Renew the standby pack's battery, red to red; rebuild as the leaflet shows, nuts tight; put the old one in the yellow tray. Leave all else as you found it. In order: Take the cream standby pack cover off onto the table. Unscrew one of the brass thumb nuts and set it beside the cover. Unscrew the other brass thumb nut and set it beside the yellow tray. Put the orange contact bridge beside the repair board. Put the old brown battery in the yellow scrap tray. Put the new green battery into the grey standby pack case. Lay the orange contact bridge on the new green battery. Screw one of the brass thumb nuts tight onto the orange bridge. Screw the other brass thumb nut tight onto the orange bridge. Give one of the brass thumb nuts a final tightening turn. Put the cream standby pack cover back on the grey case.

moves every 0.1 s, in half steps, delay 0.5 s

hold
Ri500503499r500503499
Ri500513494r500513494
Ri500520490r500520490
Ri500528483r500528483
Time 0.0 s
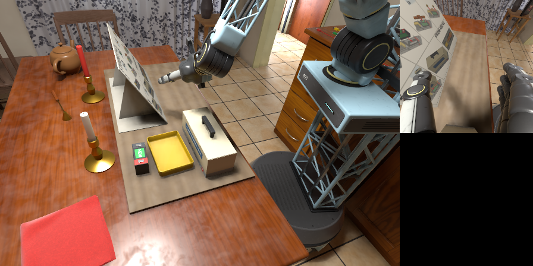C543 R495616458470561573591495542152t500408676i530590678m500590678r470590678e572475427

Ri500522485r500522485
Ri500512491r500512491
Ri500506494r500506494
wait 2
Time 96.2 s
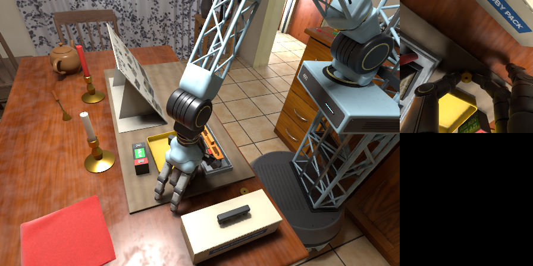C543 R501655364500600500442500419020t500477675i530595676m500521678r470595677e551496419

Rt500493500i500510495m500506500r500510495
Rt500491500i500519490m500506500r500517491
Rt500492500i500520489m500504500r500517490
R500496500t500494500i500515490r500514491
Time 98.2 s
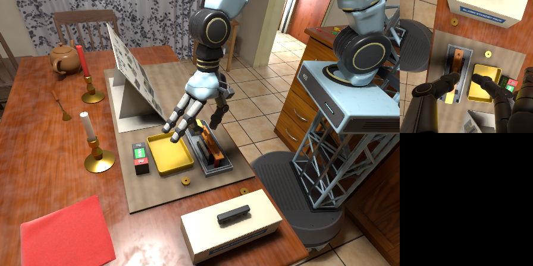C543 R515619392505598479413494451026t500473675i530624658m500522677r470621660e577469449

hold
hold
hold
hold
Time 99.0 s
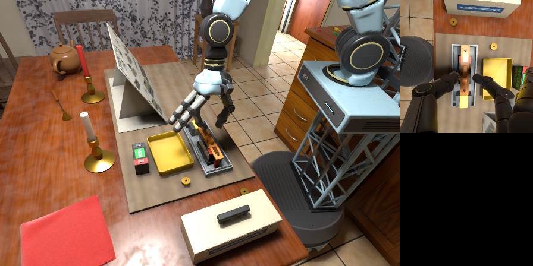C543 R519625399505595471406494467028t500473676i530625657m500524678r470625657e578469457

R503550494t500503499i500499501m500494498r500499501
R504544496t500500501i500501499m500500501r500501499
R502530500t500503501m500497501r500501499
R500516500t500503501m500498501
R500506500t500504500m500496500
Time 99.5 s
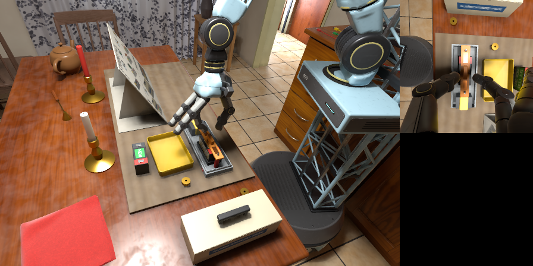C543 R519628398505595471406494466027t500474675i530624657m500524678r470625657e575470457

Rt500505500m500495500
Rt500505500m500495500
Rt500505500m500495500
Rt500505500m500495500
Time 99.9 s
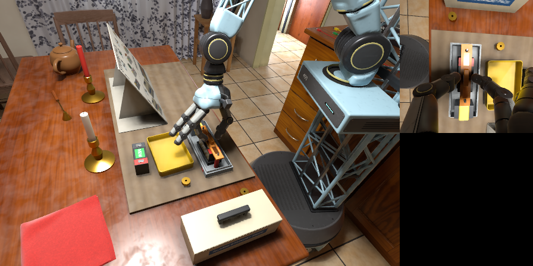C543 R520637397505595471406495466023t500475676i530624657m500521678r470625657e569475456

Rt500505500m500499500
Rt500508496i500497502m500487494r500498502
Rt500518491i500493506m500471485r500494505
Rt500526485i500493506m500459474r500493506
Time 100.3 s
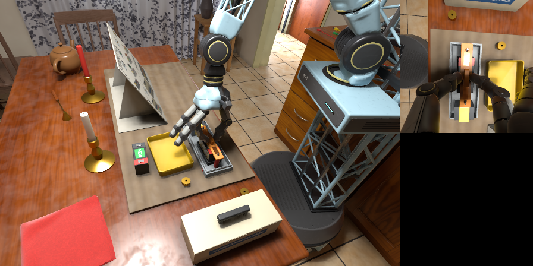C543 R520638397505595471406494466013t500480676i530625657m500516678r470625657e568475456

Rt500525487i500492506m500460476r500492506
Rt500525487i500492506m500460476r500492506
R500490500i500492506r500492506
R500470502i500492505r500492505
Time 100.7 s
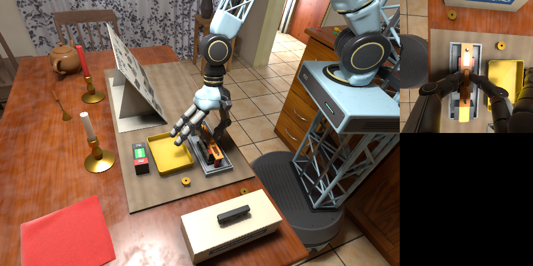C543 R520638397505596471406494466008t500483676i530624657m500515678r470624657e568475456

R498448514i500492505r500492505
R494436539i500492505r500492505
R486448570i500492505r500492505
R480484597i500492504r500492505
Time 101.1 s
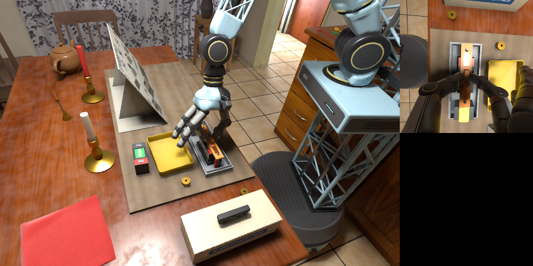C543 R520638397505596471406494466005t500485675i530615665m500513677r470616664e568475456

R478516613i500494503r500492504
R477530621i500495502r500495502
R477528621
R477528619i500497501r500498501
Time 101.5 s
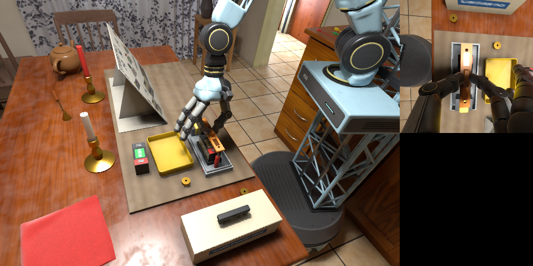C543 R519629400504596471406494466005t500485675i530605671m500513677r470606670e575471458

R477530619
R477528619
R478536613
R481554599
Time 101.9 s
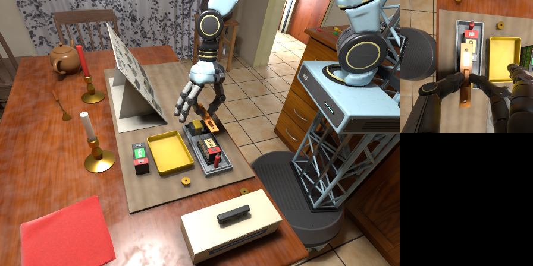C543 R515629422505595470406494466005t500485675i530597675m500513677r470597676e577471469

R486568574
R492570539
R498560514
R500544500
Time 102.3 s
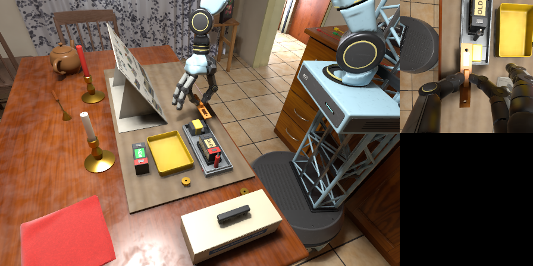C543 R510635446505595470406494466005t500485675i530595676m500513677r470595676e574476482

R500526498
R500510498
hold
hold
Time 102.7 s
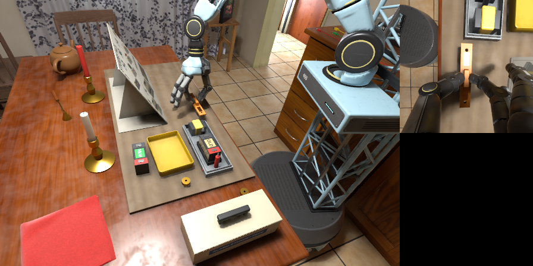C543 R507647462505595470406494466005t500485675i530595676m500513677r470595676e568485493

R500500500
hold
hold
hold
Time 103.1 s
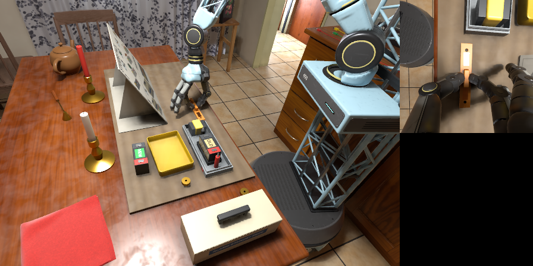C543 R507653462505595470406494466005t500485675i530595676m500513677r470595677e564489494

R500500500
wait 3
Rt500519491m500468483
Rt500506498m500488496
Rt500499500m500500501
Rm500501500
Rt500500499
Rt500500499m500501499
Rt500498499m500502499
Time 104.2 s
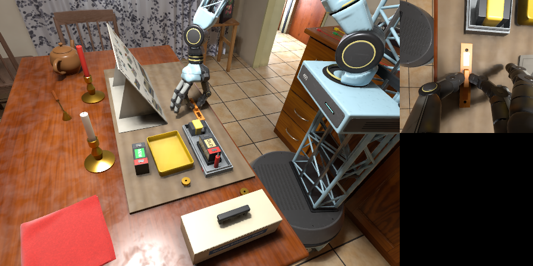C543 R507653462505595471406494466005t500485675i530595676m500513677r470595677e564489494

Rt500495500i500510495m500506500r500510495
Rt500494500i500517491m500506500r500517491
Rt500496501i500517491m500504501r500519489
R500496500i500516489r500516489
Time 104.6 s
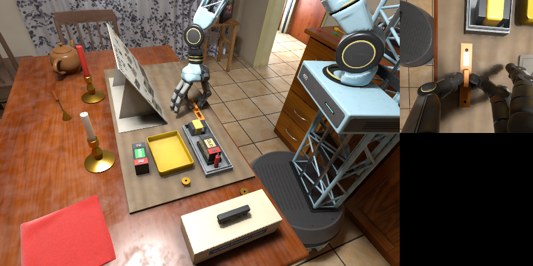C543 R507653462505595471406494466010t500482675i530595676m500515678r470595677e564489494

R500480500i500514489r500512491
R502458498t500497500i500511491m500502500r500510492
R503430488508500503500t500494500m500506500r500507494
R505414473517502504500t500491500i500504497m500509500
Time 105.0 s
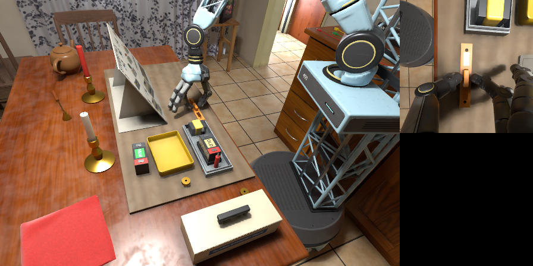C543 R507653462505595471406494466019t500478675i530606670m500520678r470607671e564489494

R511418438523500506500t500489500m500511500e552428404
R520436407527500505500t500488500m500512500r500503497e544442405
R522456387529500505500t500489500m500510500e532456406
R523464379527500507500t500493500e522466407
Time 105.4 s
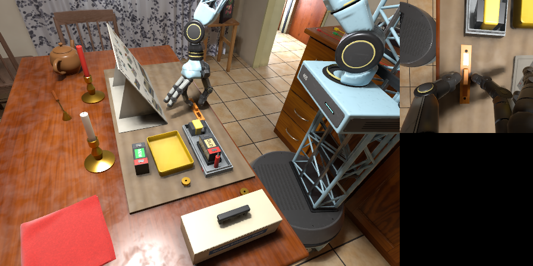C543 R507648462504596471406494466023t500476676i530622659m500522678r470622659e567486493

R523468379527500505500e515476414
R523468379527500505500e510484422
R523470379527500505500e503494433
R525472379525500507500e492502443
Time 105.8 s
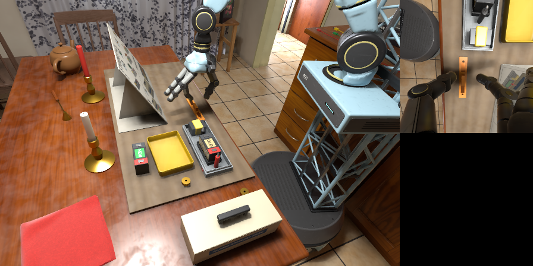C543 R510633449500599487406496466048t500464676i530625657m500535678r470622659e577473476

R525472379525500507500e479510452
R523478383527500507500e461524454
R519508399529500507500e434544451
R514538422527500505500e416562445
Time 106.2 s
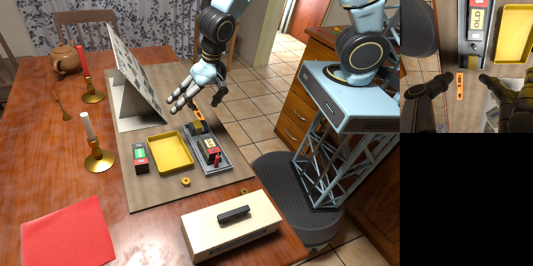C543 R515626425496600506406498465057t500459676i530625657m500539678r470622659e580467459

R507552455519500504500e427556454
R504544481510500503500e454538469
R502524500
hold
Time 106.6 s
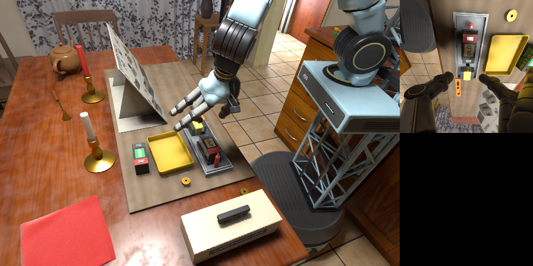C543 R519621401491597524406500465057t500459676i530625657m500539678r470622659e577469448

hold
hold
hold
hold
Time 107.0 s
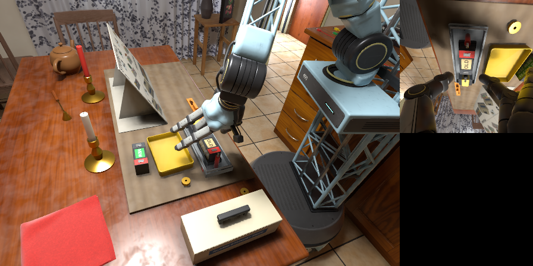C543 R521630394489593536406502466057t500459676i530625657m500539678r470622659e563479439

hold
R501518506
R499538510
R498558514502502498500
R495562513t500501500m500498500r500502498
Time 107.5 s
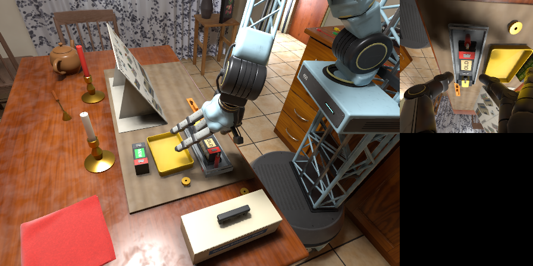C543 R521630394489593535406502465057t500459676i530625657m500539678r470622659e563480438

R499554506t500505500m500495500
R500536502t500508500m500491500
R502518500t500511500m500489500r500503497e488512499
R500506500t500512500m500488500
Rt500502500i500499501m500495499
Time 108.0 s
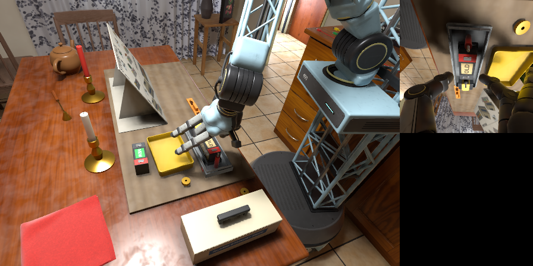C543 R521637395489593536406502466057t500459676i530625657m500539678r470622659e559483437

Rt500510497i500495504m500480493r500501499
Rt500522491i500493506m500462483r500498502
Rt500530487i500493506m500453475r500494505
Ri500492506m500454476r500493506
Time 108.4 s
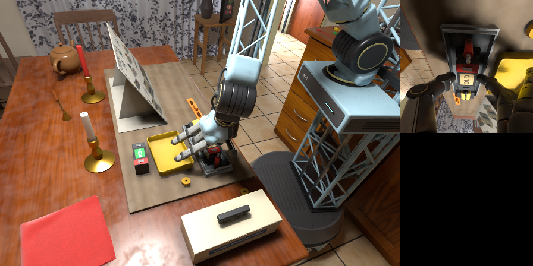C543 R520645396490593536406503466043t500465676i530625657m500532678r470621660e554488435

R500486500t500532487i500492506m500451475r500492506
R500464500t500531487i500492506r500494504
R498434498500488500500i500492505r500495504
R495408494500468500500i500492505r500495503
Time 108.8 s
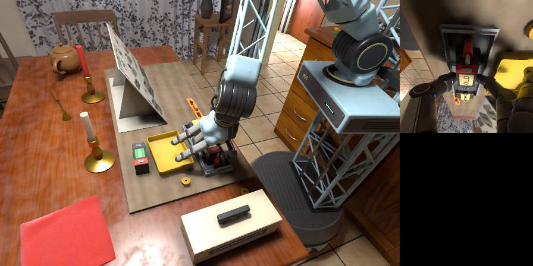C543 R520646396490593536406503466037t500469676i530621660m500529678r470619662e554489435

R485404488500450500500i500492505r500495503e560444534
R465416476500438500500i500492505e546460533
R442442462500434500500r500496502e519484526
R422466450500432500500e492508517
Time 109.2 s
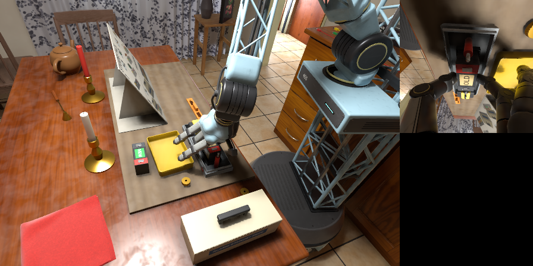C543 R520643396490593536406503466036t500470675i530612667m500529678r470611668e555487436

R413486457500432502500i500499500r500496502e474520523
R409494480500432502500r500496502
R419496515500434502500
R431496552500436500500i500498501r500497501e507498566
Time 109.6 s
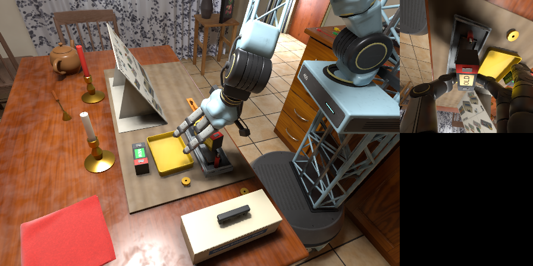C543 R517626394479593531421503439036t500470675i530603673m500529678r470605672e566477442

R442500575498438500500i500497501r500497501e518492572
R451506584498440500500e517496579
R459516583498442502500i500497501r500497501
R471540564498444502500
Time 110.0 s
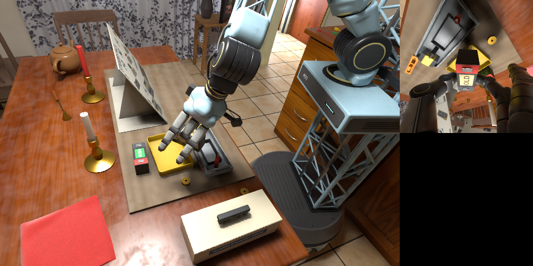C543 R500622385467593518459503409036t500470675i530599675m500529678r470601674e563479447

R480560542500448500500
R494564517500466500500
R499550506
R504524500
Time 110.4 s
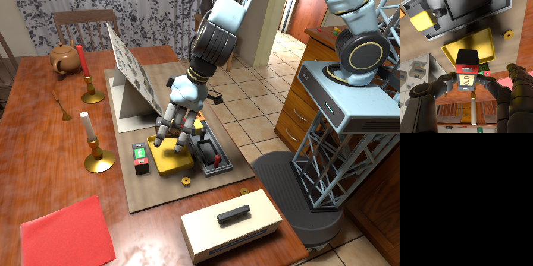C543 R487623397463593502502503400036t500470675i530596676m500529678r470597675e564479462

hold
hold
hold
R500498500
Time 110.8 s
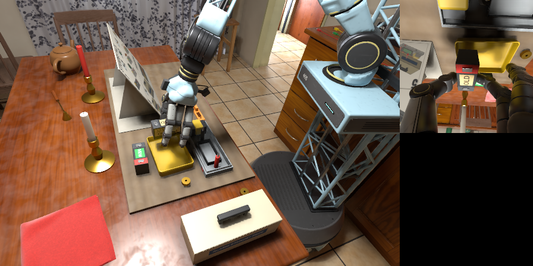C543 R482633406465593489536503407036t500470675i530595676m500529678r470595676e559486475

hold
hold
hold
R502512500500498500500e490512505
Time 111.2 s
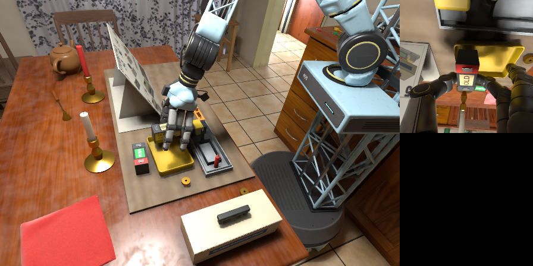C543 R482637406464593489536502407036t500470675i530595676m500529678r470595676e557487473

R502528500
R502538502
R502534500
R502526500
R500520500
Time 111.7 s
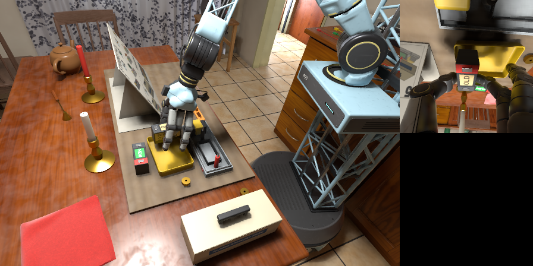C543 R482637406464593489536502407036t500470675i530595676m500529678r470595676e557487473

hold
hold
hold
hold
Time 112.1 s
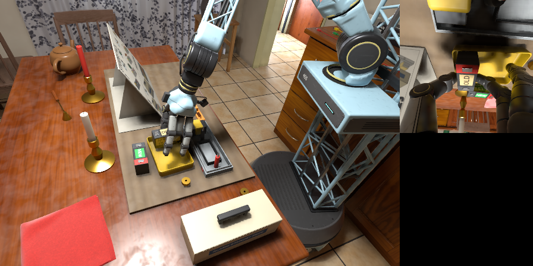C543 R482644406465593488537502407036t500470675i530595676m500529678r470595676e553491472

R500496500500500500500
hold
R500498500
hold
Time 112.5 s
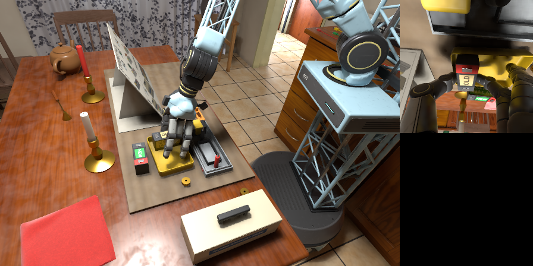C543 R482646406464593488537502407036t500470675i530595676m500529677r470595676e552493472

R500496500
hold
hold
hold
R500500500t500523492m500464485
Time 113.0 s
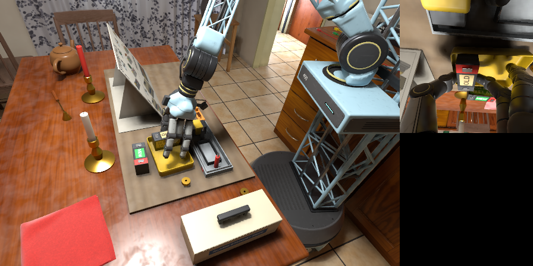C543 R482646406465593488537502407036t500470675i530595676m500529678r470595676e552493472

Rt500507498m500489497
Rt500499500m500500501
Rm500501500
hold
Rt500500499
Rt500497500m500502500
Rt500493500i500511494m500506500r500511494
Rt500492501i500519489m500507500r500517491
Rt500495501i500520488m500504500r500517490
Rt500498500i500518488r500515490
Ri500511492r500513490
R502494500i500508493r500510492
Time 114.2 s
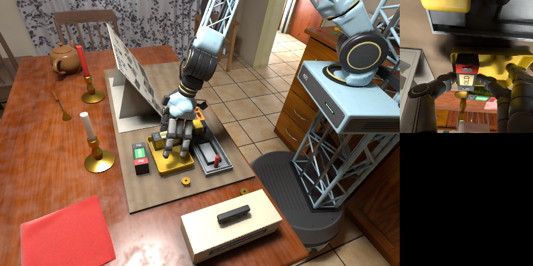C543 R482646406464593488537502407042t500467675i530595676m500532678r470595676e552493472

R502478502r500507494
R500460502502498500500t500498500i500503497m500502500r500504497e522482514
R498452500506486495500e516494538
R496454496507474493500e510508553
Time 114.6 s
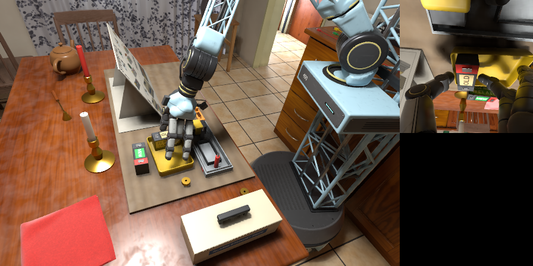C543 R482646406464593488537502407054t500460676i530616664m500537678r470613666e552493472

R491456495509468491500e502516554
R486458485513462491500i500501500e491528547
R481460476515454488500
R472466465519448488500
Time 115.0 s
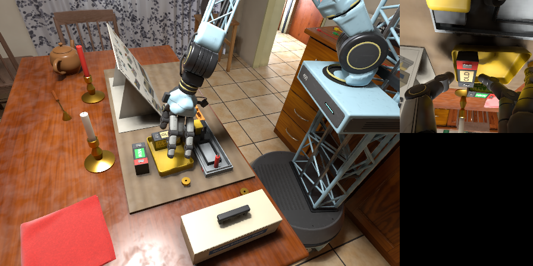C543 R482642406464593488537503407054t500460676i530623658m500538678r470624657e554490473

R460472450521442492500
R453476437525440489500
R453480437526440483500e429570443
R455482441530444477500e429574423
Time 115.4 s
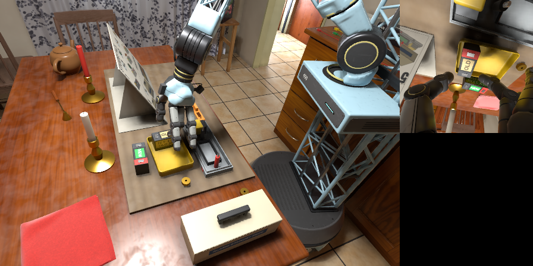C543 R481633405472595488556506418057t500459675i530625657m500539678r470625657e555493483

R458486444533448474500e432570397
R462492446540448476500e442564374
R469504453542448479500e451560367
R478520464543450485500e464556371
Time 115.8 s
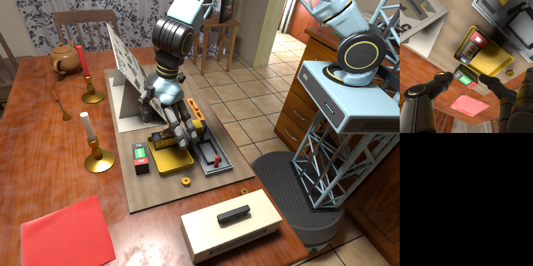C543 R474627396483598493584511447057t500459675i530625657m500539678r470624657e546503482

R485534473543454489500
R492540485538460494500
R495538492526474497500
R498528500514486500500
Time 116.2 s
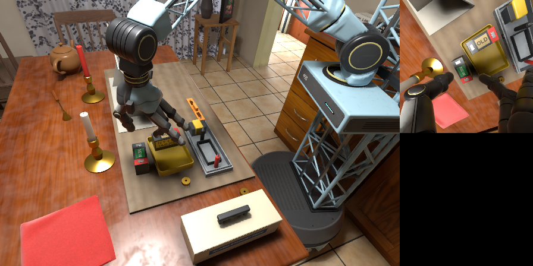C543 R466623385500599511599501486057t500459676i530625657m500539678r470624657e533517464

hold
hold
R500500500
hold
